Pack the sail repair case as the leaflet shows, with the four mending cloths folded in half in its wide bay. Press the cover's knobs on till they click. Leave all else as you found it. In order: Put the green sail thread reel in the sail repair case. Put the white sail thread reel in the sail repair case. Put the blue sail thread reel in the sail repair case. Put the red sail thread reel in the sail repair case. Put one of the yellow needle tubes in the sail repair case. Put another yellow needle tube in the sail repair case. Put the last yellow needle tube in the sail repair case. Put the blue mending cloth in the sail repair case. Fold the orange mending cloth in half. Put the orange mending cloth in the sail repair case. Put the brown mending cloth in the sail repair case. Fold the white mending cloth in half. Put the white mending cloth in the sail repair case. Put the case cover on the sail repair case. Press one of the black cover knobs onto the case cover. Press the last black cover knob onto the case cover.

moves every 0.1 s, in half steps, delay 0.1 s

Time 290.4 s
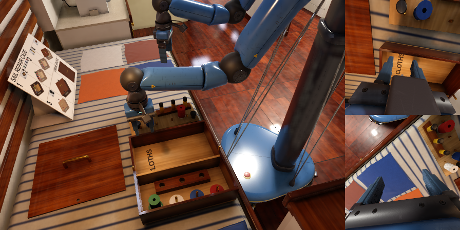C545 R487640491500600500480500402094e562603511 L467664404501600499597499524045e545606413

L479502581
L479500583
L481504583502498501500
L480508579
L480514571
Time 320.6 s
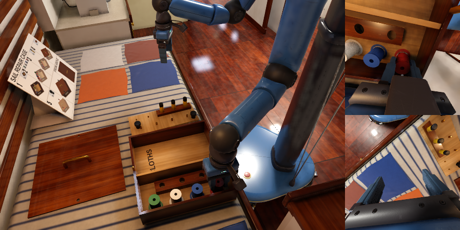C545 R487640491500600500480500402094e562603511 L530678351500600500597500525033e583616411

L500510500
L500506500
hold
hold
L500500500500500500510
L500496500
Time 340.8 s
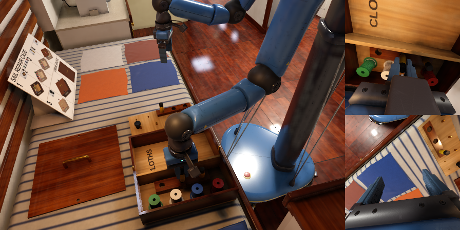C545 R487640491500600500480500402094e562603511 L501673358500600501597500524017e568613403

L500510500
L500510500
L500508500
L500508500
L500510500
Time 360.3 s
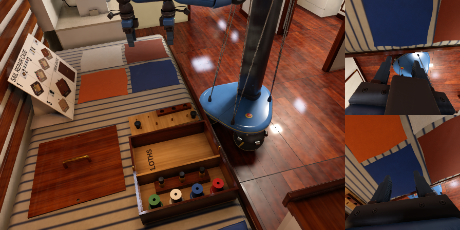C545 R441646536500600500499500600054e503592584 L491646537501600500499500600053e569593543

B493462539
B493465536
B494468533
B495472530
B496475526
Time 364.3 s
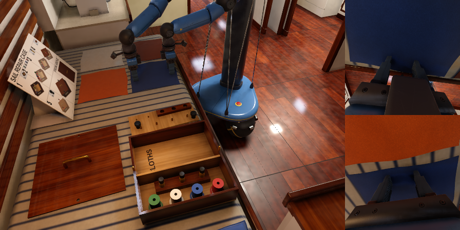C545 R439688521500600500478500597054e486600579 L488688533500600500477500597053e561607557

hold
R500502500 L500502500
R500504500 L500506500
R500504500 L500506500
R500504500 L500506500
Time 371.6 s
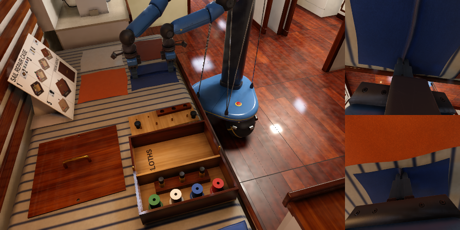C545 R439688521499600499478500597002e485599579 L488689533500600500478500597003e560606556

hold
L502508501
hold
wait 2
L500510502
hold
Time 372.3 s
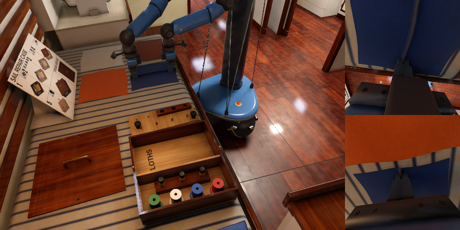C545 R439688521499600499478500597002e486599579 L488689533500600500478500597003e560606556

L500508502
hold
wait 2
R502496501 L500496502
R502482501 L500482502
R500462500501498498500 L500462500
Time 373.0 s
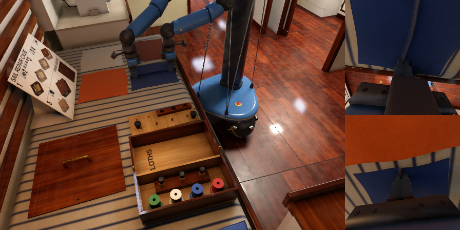C545 R439688521500600500478500597002e487602580 L488688533500600500478500597003e561608557

R500448502 L502448501500498500500
R500442502 L502444501
R502444501 L500444502
R500446500 L500446500
R496446499 L498446499
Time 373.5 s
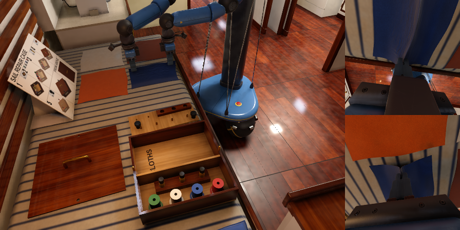C545 R439673521500600500477500597002e489606583 L488674533500600500477500597003e564610558

R493446498502498500500 L493446498500498500500
R491446496 L489446499
R491446496500498500500 L490446500
R491444496 L490446500500498500500
R493444498 L492444500
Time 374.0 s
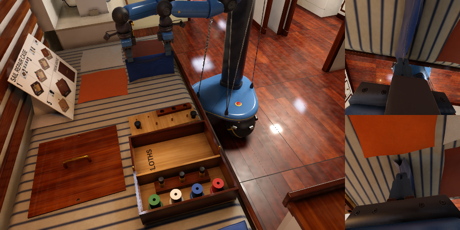C545 R437659521500600500475500597002e487604582 L486659533500600500476500597003e561608557

R496446499 L496446499
R498450499 L498450499
R500454498 L500454500
R500466500 L500466500
R500478502 L500478500
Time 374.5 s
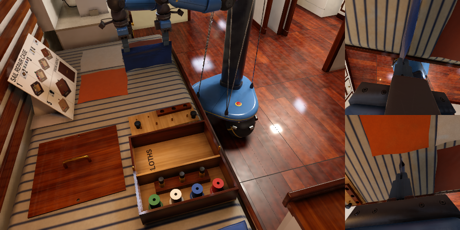C545 R436645520500600500475500597002e486601580 L485645532499600500475500597003e559605556

R500490500 L500488500
R500496500
hold
hold
hold
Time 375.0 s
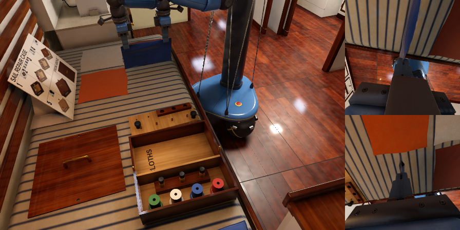C545 R436643520501600500475500597002e486601580 L485643532500600500475500597003e558605556

hold
hold
hold
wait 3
R502494500 L502496500
R503490497 L503490497499500502500
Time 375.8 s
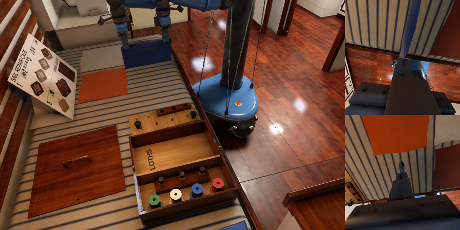C545 R436643520501600501475500597002e486601580 L485643532500600500475500597003e558605556

R505484495 L505484495497500505500
R504480493 L507480494498500507500
R503482495 L505484497
R503490497 L503490497499500502500
hold
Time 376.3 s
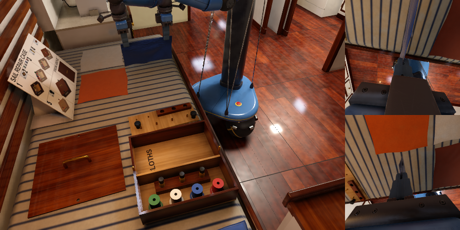C545 R437639519500600500475500597002e486600579 L486639531496600499475500597003e560606556

hold
hold
hold
hold
B501501500
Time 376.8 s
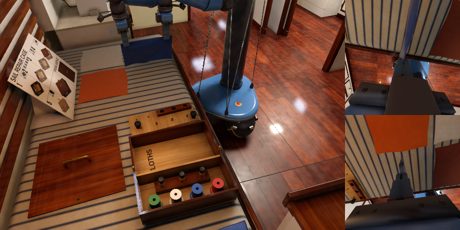C545 R437639519501600500475500597002e486599579 L486639531495600498475501597003e560606556

B503503500
B506506500
B509508501
L501500498 B511511501
B513514500
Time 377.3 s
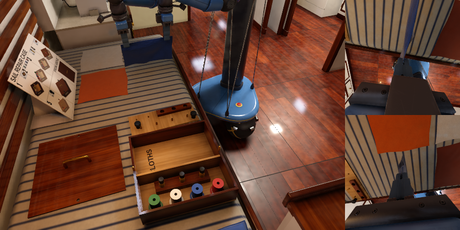C545 R438639515501600500475500597002e487600574 L487639527495600498475501597003e561606551

B516516500
B518518500
B520520500
B522522500
B524524501
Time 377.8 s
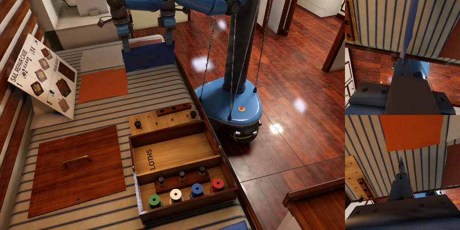C545 R441639501501600500475500597002e490600560 L490639514495600498475501597003e565606537

B526526501
B528527500
B529528500
B530530500
B531531501
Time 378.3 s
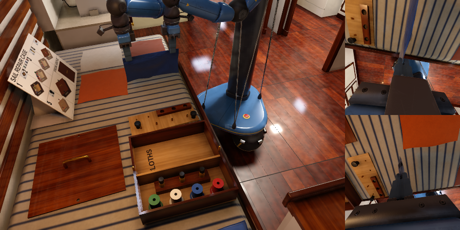C545 R446639480501600500475500597002e495599538 L495639493495600498475501597003e570606516

B533532501
B533533501
B534534500
R500498500 B534535500
B534534500
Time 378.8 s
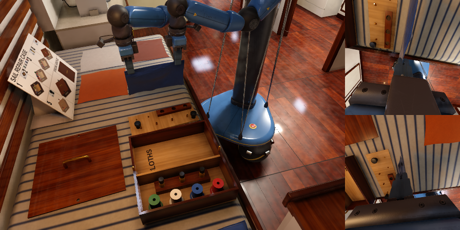C545 R452639455501600500475500597002e501599513 L501639468495600498475501597003e576606490

B534534501
R500500502498500500500 B535534501
R500500500 B535534500
B534534500
B533533501
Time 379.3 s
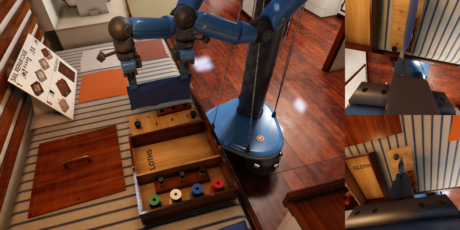C545 R459639429500600500475500597002e507600487 L507639441495600498475501597003e582606464

B532532501
B530531500
B529530500
B528528500
B527526501
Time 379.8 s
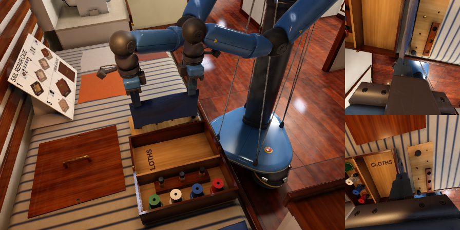C545 R465639405500600500475500597002e513600463 L513639418495600498474501597003e588606441

B525525501
B523523500
B521521500
B519519500
B517517501
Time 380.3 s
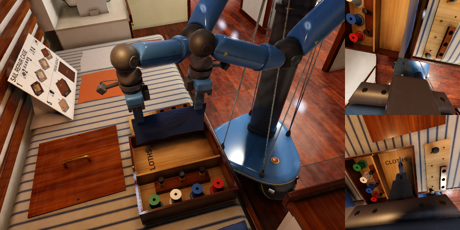C545 R469639387500600500474500597002e517600446 L518639400495600498474500597003e592606424

B515515500
B513512500
B510510500
B507507500
B504505500
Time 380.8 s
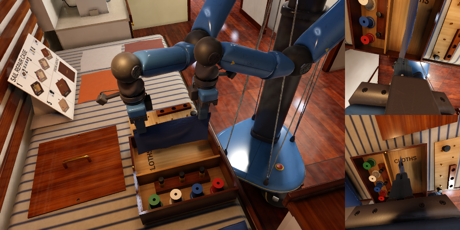C545 R471639377500600500474500597002e519600437 L520639390495600498474500597003e594606415

hold
hold
hold
hold
hold
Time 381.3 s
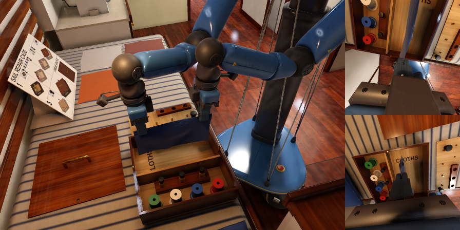C545 R472639376500600500474500597002e520600437 L520639389495600498474501597003e594606415

hold
hold
hold
hold
R501504494 L501504494
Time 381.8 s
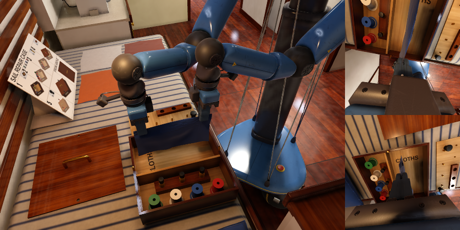C545 R472639376500600500474500597002e520600437 L520639389495600498474501597003e595606415

R501510485 L502510485
R501518479 L504518476
R502524473 L505524472
R503526472500502502500 L505528470500502500500
R502528475 L503530472
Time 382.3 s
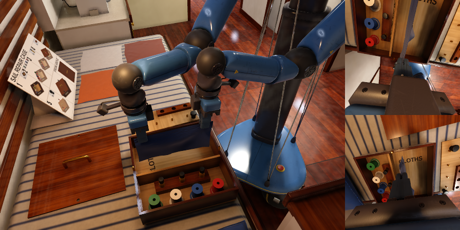C545 R472644370500600500475500597002e520596434 L521644383495600498475500597003e596606412

R503532477 L505532478
R503532479 L505534480
R503534481 L506534482
R504534483 L504536484
R502536493 L502536493
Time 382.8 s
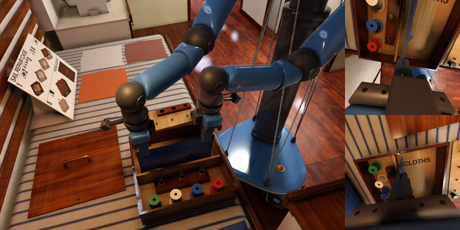C545 R473654365500600500475500597002e519591430 L522654377495600498475500597003e597607410

R499536504 L501536504
R496534517 L498534517502500501500
R492530527502500501500 L494530526504500501500
R491528531504500501500 L493528531504500501500
R491528531504500501500 L494526532504500501500
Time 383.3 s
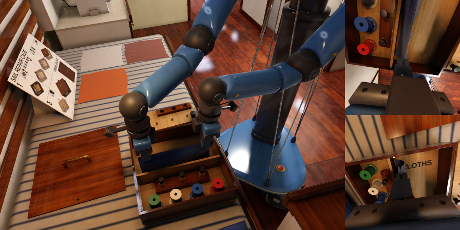C545 R472663369500600502475498597002e519594432 L521663382495600501475498597003e598608412

R491526531505500503500 L494528532507500502500
R493526531507500502500 L493528531507500502500
R493528529507500502500 L493528531506500501500
R493528529507500502500 L493528531506500501500
R491528531 L493528531504500501500
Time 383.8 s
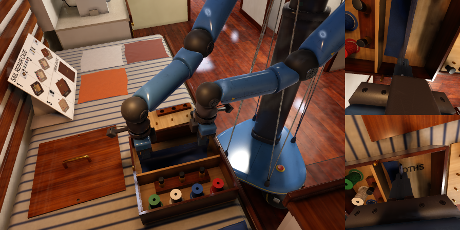C545 R470671377498600508475492597002e519598435 L519671390493600507475492597003e598609414

R491528531504500501500 L493528529504500501500
R493528531 L493528529504500501500
R493528529502500501500 L493528531505500503500
R493530529505500503500 L495528528
R492528527 L494528526502500501500
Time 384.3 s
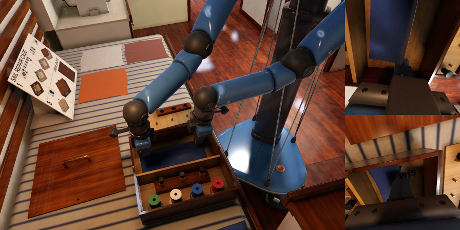C545 R468679386497599511475488596002e519601439 L517679398492599510475488596003e597609417

R494528524502500501500 L494528524
R495526522 L495524522502500500500
R496520516502500500500 L496518517
R499512511 L499512511502500501500
R499504504 L501508504
